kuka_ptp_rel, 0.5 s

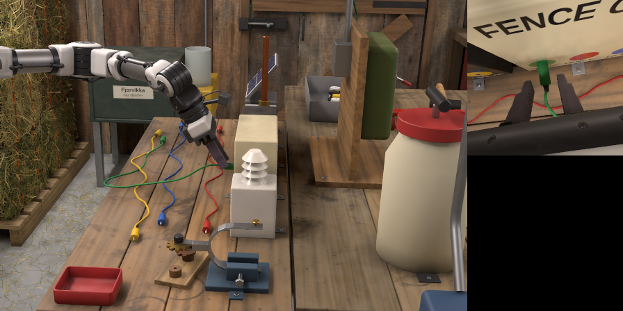R joints -49 84 88 99 -61 -73 -53, 874 -3 66, 50 0 -87, 1 -100 1, 34. Torso joints 683. Camera 917 -1412 605, -1 94 -35, 100 2 1

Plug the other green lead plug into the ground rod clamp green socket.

PTP_REL {A1 -9.21, A2 2.38, A3 -1.09, A4 13.58, A5 2.89, A6 -15.88, A7 -28.70}
